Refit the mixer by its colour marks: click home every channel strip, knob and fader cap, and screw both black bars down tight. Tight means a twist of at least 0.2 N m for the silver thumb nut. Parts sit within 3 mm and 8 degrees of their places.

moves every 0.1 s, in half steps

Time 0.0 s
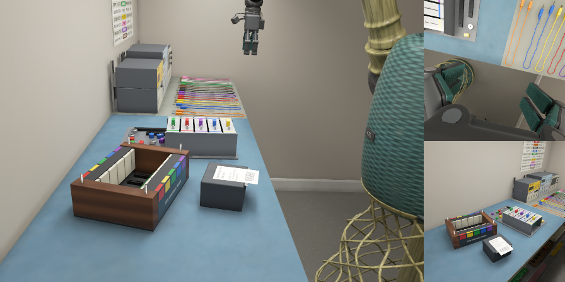C522 R543556626500600499504501600112e598449531

hold
Re508494508
Re522486520
Re522486520
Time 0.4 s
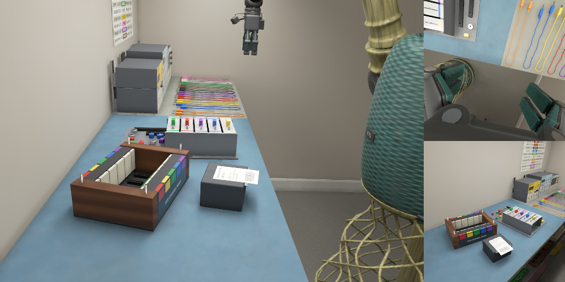C522 R543556626500600499504501600112e599448533

hold
hold
hold
B506500507
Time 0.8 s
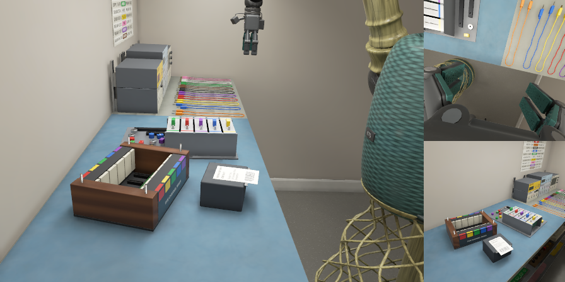C522 R543556626500600499504501600112e601447534

B520500523
R492502496 B534501539
B540502546
B535501540
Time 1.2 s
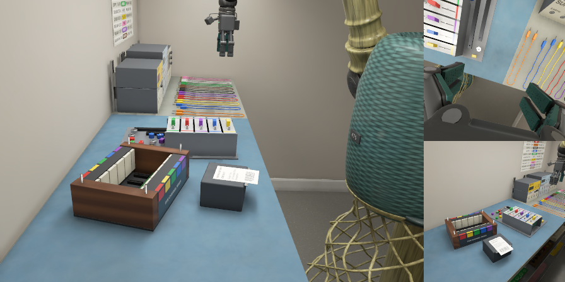C522 R513556609501600499493501600112e585447527

B520501522
R516492504
hold
hold
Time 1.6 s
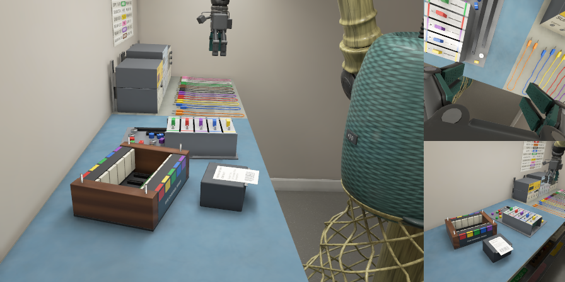C522 R509555606500600499491501600112e579447523

R494504499
hold
hold
hold
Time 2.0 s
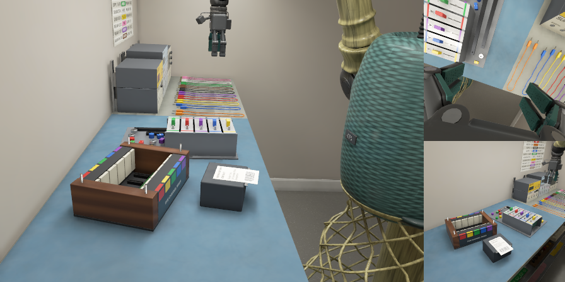C522 R509556607500600499490501600112e579447523

R498500498
hold
hold
E490492
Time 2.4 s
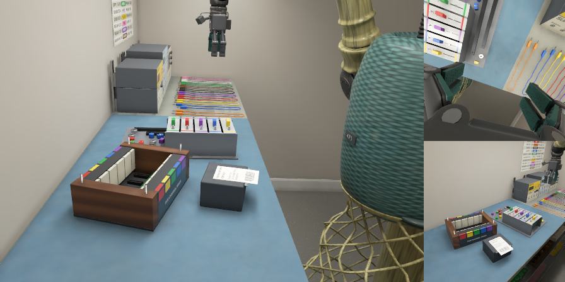C522 R509556606500600499490501600112e579447523

E469475
E446456
E437449
E449459
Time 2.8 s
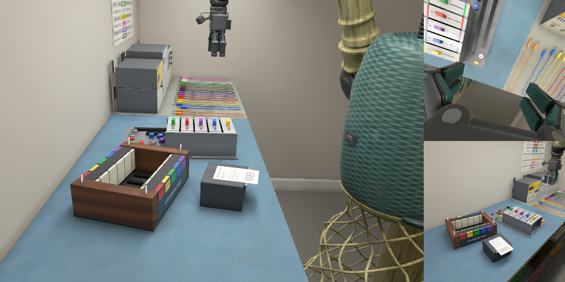C522 R509556606500600499490501600112e579447523

hold
hold
hold
hold
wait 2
